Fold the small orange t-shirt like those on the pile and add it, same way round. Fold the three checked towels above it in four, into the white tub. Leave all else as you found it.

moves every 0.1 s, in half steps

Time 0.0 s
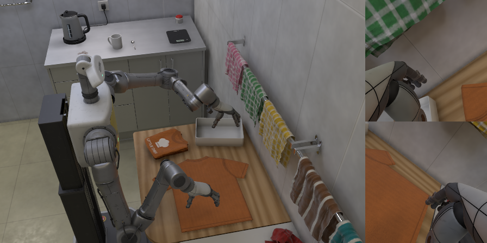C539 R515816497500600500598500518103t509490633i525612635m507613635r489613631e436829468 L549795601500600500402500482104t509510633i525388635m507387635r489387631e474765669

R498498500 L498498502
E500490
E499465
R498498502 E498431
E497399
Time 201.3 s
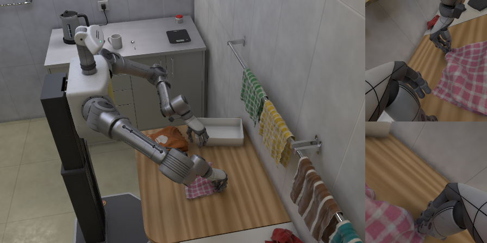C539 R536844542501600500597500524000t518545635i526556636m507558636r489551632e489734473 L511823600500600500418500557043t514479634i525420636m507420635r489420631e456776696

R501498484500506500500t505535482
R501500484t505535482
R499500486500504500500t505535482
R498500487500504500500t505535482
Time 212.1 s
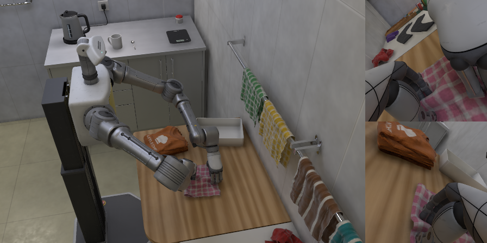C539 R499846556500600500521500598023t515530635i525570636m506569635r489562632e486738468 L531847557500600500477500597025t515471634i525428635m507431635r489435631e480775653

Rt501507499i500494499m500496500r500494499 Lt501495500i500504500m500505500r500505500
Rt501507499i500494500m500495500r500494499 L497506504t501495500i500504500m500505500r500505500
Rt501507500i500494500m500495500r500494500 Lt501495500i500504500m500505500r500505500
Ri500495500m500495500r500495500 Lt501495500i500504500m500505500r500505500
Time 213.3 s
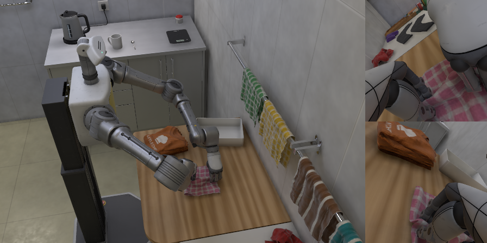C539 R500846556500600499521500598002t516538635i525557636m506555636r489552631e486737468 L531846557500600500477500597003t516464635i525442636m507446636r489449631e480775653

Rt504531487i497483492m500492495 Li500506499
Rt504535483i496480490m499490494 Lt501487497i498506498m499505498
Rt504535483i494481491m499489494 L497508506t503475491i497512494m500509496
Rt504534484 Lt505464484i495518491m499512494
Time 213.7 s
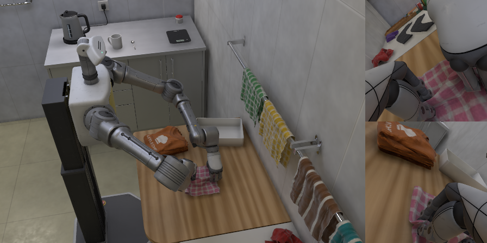C539 R500846556500600499521500598000t517541634i526555635m506556636r489552631e486737468 L531846557500600500477500597002t516463635i525445636m506446636r489449631e480775653

R498506502t504534483 Lt505463483i495519491m499512494
Rt504534483 L499506504t505464483
R496504499t504534484 Lt504464484
Rt504534484 Lt505464484m497512494
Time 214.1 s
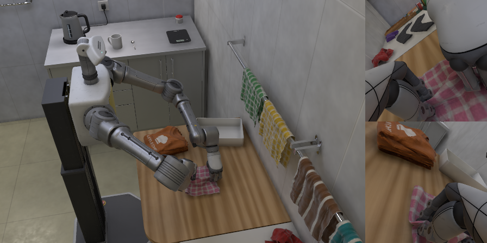C539 R500846556501600499521500598000t517541634i527554635m507556636r489552631e486738468 L531847557500600500477500597000t516462635i526445636m509447636r489449631e480775653

Rt504534484 Lt505464484
Rt504534484 Lt505463483
Rt504534484 Lt505464483
Rt504534483 Lt505464483
Rt504534483 Lt505464483
Rt504534484 Lt505464483
Rt504534484 Lt505464483
Rt504534484 Lt505464483
Rt504534483 Lt505464483
Rt504534483 Lt505464483
Rt504534484 Lt505464483
R496506499t504534484 Lt505464483
Rt504534484 Lt505464483
Rt504534484 Lt505464483
Rt504534483 L498508502t505464483
R496504499t504534483 Lt505464483
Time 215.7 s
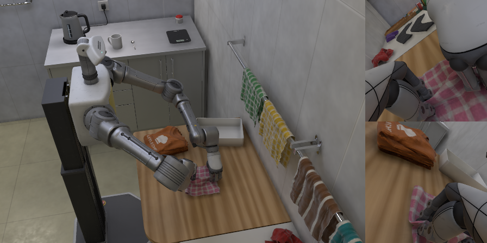C539 R500846556501600499521500598000t517541634i527554635m507556636r489552631e486738468 L531847557500600500477500597000t517462635i525445636m506447636r489449631e480775653

Rt504534484 Lt505464483
Rt504534484 L499506504t505464483
Rt504534484 Lt505464483
Rt504534483 Lt505464483
Rt504534483 Lt505464483
Rt504534484 Lt505464483
Rt504534484 Lt505464483
Rt504534484 Lt505464483
Rt504534483 Lt505464483
R496498499t504534483 L497500504t505464483
R496490499t504534484 L499492504t505464483
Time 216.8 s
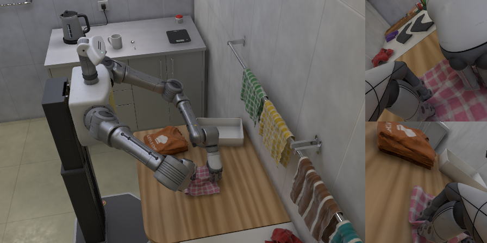C539 R500846556500600499521500598000t517541634i527554635m507556636r489552631e486737468 L531846557500600500478500597000t517461635i525445636m506447636r489449631e480775653

R496482501t504534484 L500482502t505464483
R496472501t504534484 L498470502t505464483
R496464501502498500500t504534484 L498462502t505464483
R495462503t504534484 L498460502t505464483
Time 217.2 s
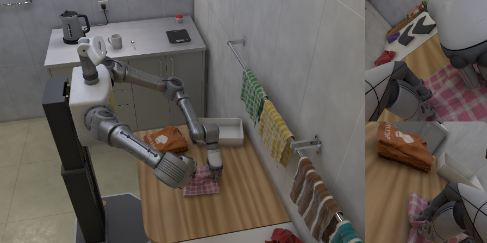C539 R499840556500600500520500598000t517542634i527554635m507556636r489552632e485733467 L531841557500600500477500597000t517461635i525445636m506446636r489449631e481773655

R498462502500500502500t504534483 L500460502t505464483i495520491
R498462502t504534483m498488494 L499462504t505464483
R498462502t504534483 L501462504t505464483
R498460502t504534483 L499458504t505464483i496521490
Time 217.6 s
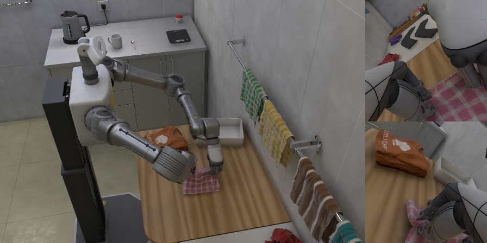C539 R499833556499600500521500598000t517542634i527554635m506556636r489552632e485725468 L531833558500600500477500597000t517461635i524445636m506447636r489449631e482769657

R497458504t504534483 L499456504t505464483
R497456506500500500500t504534484 L499456506t505464483
R499456508t504534484 L501456506t505464483
R499458508t504534483 L501456508t505464483
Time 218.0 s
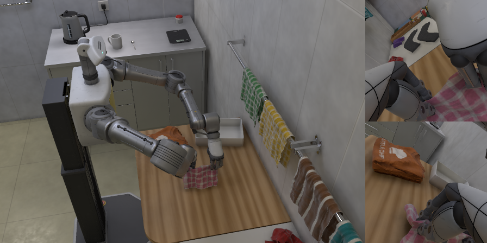C539 R500824557500600500520500598000t517542634i527555635m505556636r489552632e484716468 L532824558500600500477500597000t517461635i525445636m506447636r489449631e484764659

R498460510t504534483 L501460508t505464483
R500466510t504534483 L502466511t505464483
R500474510t504534483 L502472513t505464483
R501480514t504534483 L503476515t505464483e504480509
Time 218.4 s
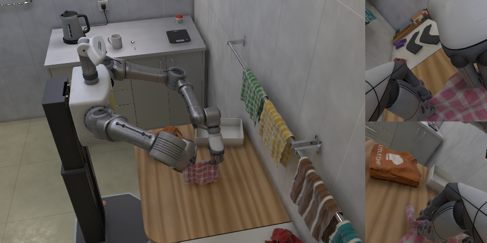C539 R500817558499600500520500598000t517542634i527555635m505556636r489552632e484709470 L532818560500600500478500597000t517461635i525445636m506447636r489449631e485761661

R504484523500502500500t504534483 L508482522t505464483
R509486530t504534483 L511486528500502500500t505464483
R510490534t504534483 L512488533t505464483
R509492530500502500500t504534483 L511492530t505464483
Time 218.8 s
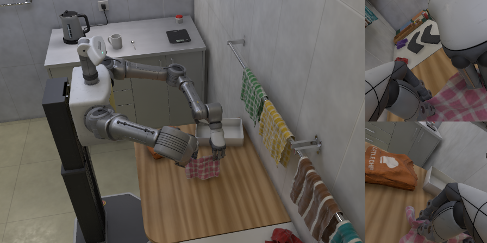C539 R502815564499600500521500598000t517542634i527555635m505556636r489553632e487707475 L535815566500600500478500598000t517461635i525445636m506447636r489449631e485758665

R506494523t504534483 L508496524t505464483
R503496517t504534483 L505498515t505464483
Rt504534483 Lt505464483
Rt504534483 L499498504t505464483
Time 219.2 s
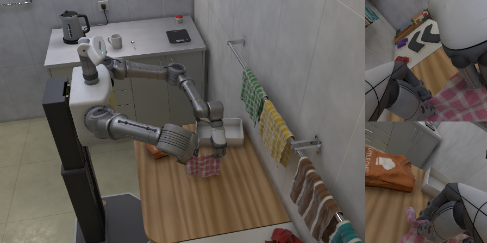C539 R503815567499600500522500598000t517542634i527555635m505556636r489553632e489707477 L536815568500600500478500598000t517461635i525445636m506447636r489449631e485757667

R498500502t504534483 Lt505464483
Rt504534483 L499498504500502498500t505464483
Rt504534483 Lt505464483
Rt504534483 L498498502500500500500t505464483
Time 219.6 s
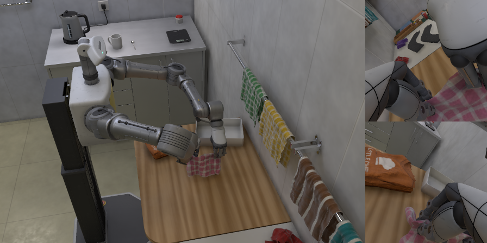C539 R504815567499600500522500598000t517542634i527555635m505556636r489553632e489707477 L536815568500600500479500598000t517461635i525445636m506447636r489449631e485757667

Rt504534483 Lt505464483
Rt504534483 Lt505464483
Rt504534483 Lt505464483
Rt504534483 Lt505464483
R497498504t504534483 L499498504t505464483
R499498508t504534483 L501498508t505464483
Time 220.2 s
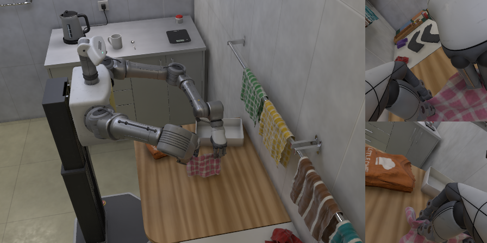C539 R504815567499600500522500598000t517542634i527555635m505556636r489553632e489707478 L536815568500600500479500598000t517461635i525445636m506447636r489449631e485757667

R500498512t504534483 L502498513t505464483
R500498520t504534483 L503498519t505464483
R501498527500502500500t504534483 L504498525t505464483
R502500533t504534483 L505498529t505464483
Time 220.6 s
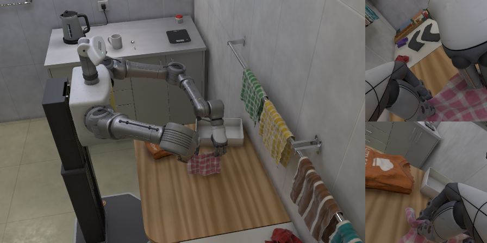C539 R504815570499600500522500597000t517542634i527555635m505556636r489553632e491707481 L537815572500600500479500598000t517461635i525445636m506447636r489449631e484757669

R504500535500502500500t504534483 L504498531t505464483
R506500536t504534483 L506500534500498500500t505464483
R506500534500502500500t504534483 L506500534t505464483
R506500536500502498500t504534483 L506500532t505464483
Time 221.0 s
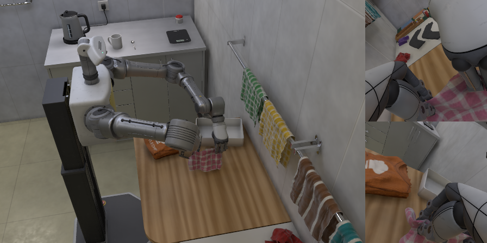C539 R506815576499600500523500597000t517542634i527555635m505556636r489553632e495708486 L538815577500600500478500598000t517461635i525445636m506447636r489449631e483757673

R506500536500502498500t504534483 L508500532t505464483
R506500534t504534483 L508500532t505464483
R506500534500502500500t504534483e519500540 L507500530t505464483
R508500534t504534483e519500542 L509500530500498500500t505464483
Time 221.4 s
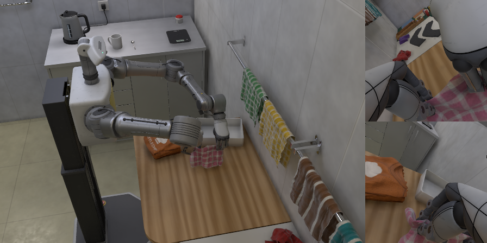C539 R508816584499600500525500597000t517542634i527555635m505556636r489552632e499709493 L540816584500600500478500598000t517461635i525445636m506447636r489449631e482757677

R508502534500502500500t504534483e517504538 L508502532t505464483
R508502534500502500500t504534483e515510529 L508502532t505464483
R508502532t504534483e515510531 L509502530t505464483
R508502532500502498500t504534483 L511502528t505464483
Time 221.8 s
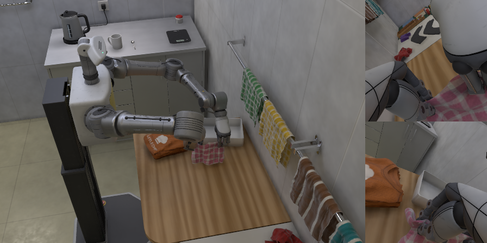C539 R510816590499600500526500597000t517542634i527555635m505556636r489552632e502709500 L542816590500600500477500597000t517461635i525445636m506447636r489449631e481758680

R508502532t504534483 L511502528500498500500t505464483
R508504532500502500500t504534483 L509502528t505464483
R509504530500502500500t504534483 L509502530t505464483
R509502530t504534483 L511502530t505464483
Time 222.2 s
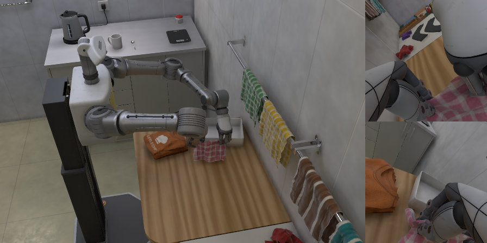C539 R513817597500600500527500596000t517542634i527555635m505556636r489552632e504710506 L545818596500600500476500597000t517461635i525445636m506447636r489449631e480758682

R511504530500502498500t504534483 L511502528t505464483
R511504530t504534483 L511502528t505464483
R511504530500502500500t504534483 L511504528t505464483
R511504530500502500500t504534483 L511504526500498500500t505464483
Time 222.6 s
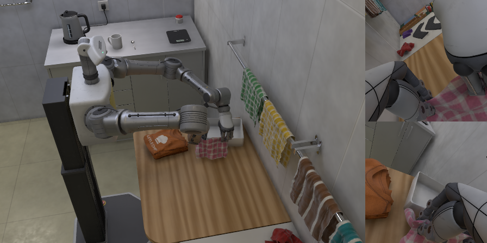C539 R516818603500600500528500596000t517542634i527555635m505556636r489552632e506711512 L548818602500600500476500597000t517461635i525445636m506447636r489449631e479758684

R511504528t504534483 L511504526t505464483e502496500
R511506526t504534483 L513506527t505464483
R513508527t504534483 L516508525t505464483
R515512527t504534483 L516510525t505464483
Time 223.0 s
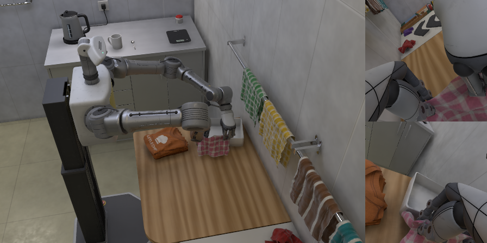C539 R519820608500600500529500596000t517542634i527555635m505556636r489552632e507713518 L551820608500600500476500597000t517461635i525445636m506447636r489449631e479758685

R516514525t504534483 L516512525t505464483
R516514525t504534483 L516514525t505464483
R516514525t504534483 L516512525t505464483
R514512525t504534483 L514510525t505464483
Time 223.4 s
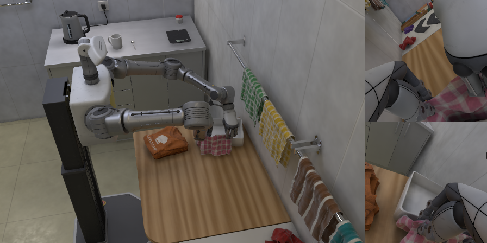C539 R523823614500600500529501596000t517542634i527555635m505556636r489552632e509716523 L555823613500600500475500597000t517461635i525445636m506447636r489449631e478760684

R511510526t504534483 L512510525t505464483
R507508528t504534483 L509508526t505464483
R505506529t504534483 L507504530t505464483
R502502531t504534483 L504502531t505464483
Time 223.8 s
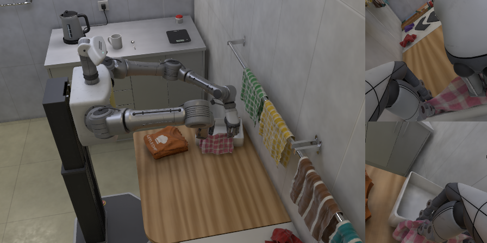C539 R525825619500600500529500596000t517542634i527555635m505556636r489552632e509718529 L558826619500600500475500597000t517461635i525445636m506447636r489449631e478761684

R502502535498500500500t504534483 L502500533498500500500t505464483
R500502535t504534483 L500500533t505464483
R500502535t504534483 L500502535t505464483
R500502535t504534483 L500502535t505464483
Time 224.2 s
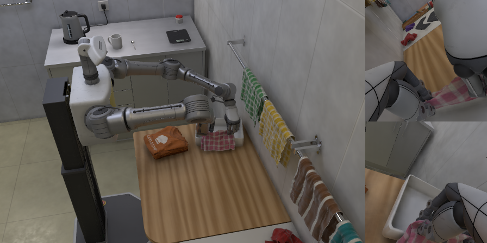C539 R526826626500600498529502596000t517542634i527555635m505556636r489552632e509718537 L558826625500600499476501597000t517461635i525445636m506447636r489449631e477761687

R500502533498502500500t504534483 L500502533498500500500t505464483
R498504532t504534483 L500504531t505464483
R498506532t504534483 L498506532t505464483
R498510532t504534483 L498508532t505464483e500500500
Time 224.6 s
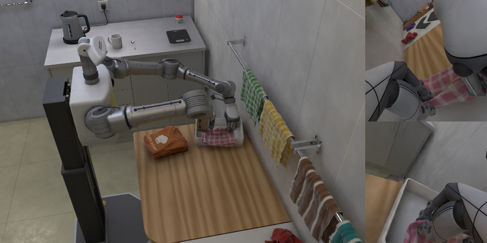C539 R527827633500600497530503596000t517542634i527555635m505556636r489552632e509719545 L559828632500600498476502597000t517461635i525445636m506447636r489449631e475762689

R497510530t504534483 L499510530t505464483e500500498
R499512530498500500500t504534483 L499510528498500500500t505464483e503504494
R497514528t504534483 L499512528t505464483
R497514530t504534483 L499512528t505464483
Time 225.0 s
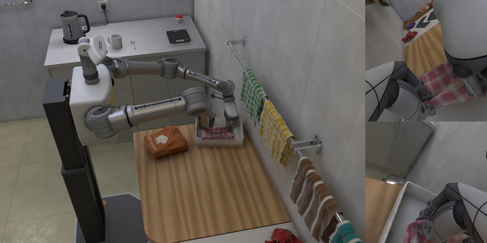C539 R527830640499600496529504596000t517542634i527555635m505556636r489552632e508721552 L559830639500600497476503597000t517461635i525445636m506447636r489449631e474763691

R497514526t504534483 L499514526500500500500t505464483
R497516526498500500500t504534483 L498516524t505464483
R498520524t504534483 L498518524498500500500t505464483
R498522524t504534483 L498520522t505464483
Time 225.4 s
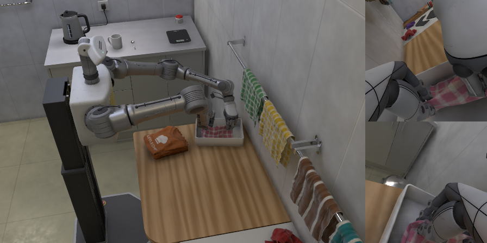C539 R527834646499600495529505595000t517542634i527555635m505556636r489552632e507724560 L559834645500600496476504597000t517461635i525445636m506447636r489449631e473765691

R498522522t504534483 L498522520t505464483
R498524520498500498500t504534483 L499522518500500500500t505464483
R499524516t504534483 L497522516498500500500t505464483
R496522511498500500500t504534483 L498522512t505464483
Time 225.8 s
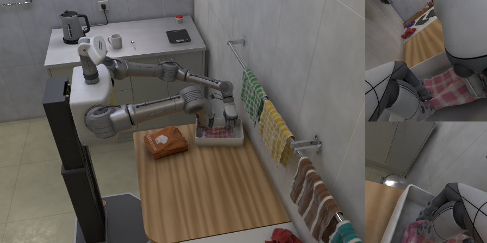C539 R527839650500600494529506595000t517542634i527554635m505556636r489552632e505728565 L559840649500600494476506597000t517461635i525445636m506447636r489449631e473767690

R497520508t504534483 L497520508498500500500t505464483
R497516506498500500500t504534483 L497514504t505464483
R498510502t504534483 L497508504t505464483
R498504500t504534483 Lt505464483
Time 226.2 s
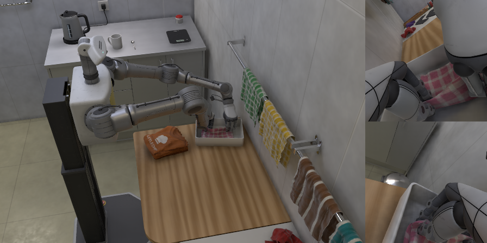C539 R527843652500600493529507595000t517542634i527555635m505556636r489552632e504731569 L559843651500600493476507597000t517461635i525445636m506447636r489449631e473769687

Rt504534483 Lt505464483
Rt504534483 Lt505464483
Rt504534483 Lt505464483
Rt504532485i493483492m500490495 Lt504465484i496519491r500499500
R497496495502500500500t502520491i496492496m501497497r500505500 L497494495t502477491i498509495m500503496r500494500
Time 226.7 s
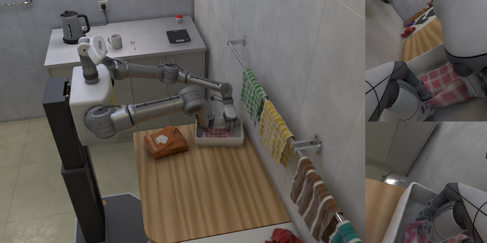C539 R527843652500600493529507595000t517542634i527555635m505556636r489552632e504731569 L559844651500600493476507597000t517461635i525445636m506447636r489449631e473769687

R497494493504500501500t499500498i498506500m501508499r500510500 L497492493502500500500t500497497i500493499m501490498r500487500
R499494494t498489500i498515500m501512499r500514500 L497490493t499508500i500486501m500484499r500484501
R499492496504500501500t498486501i499516500m500514500 L497490493504500499500t498512501i500486500m500486500r500490500
R498490498i499512500m500509501r500509500 L496490497t498512501i500489499m500491500r500492500
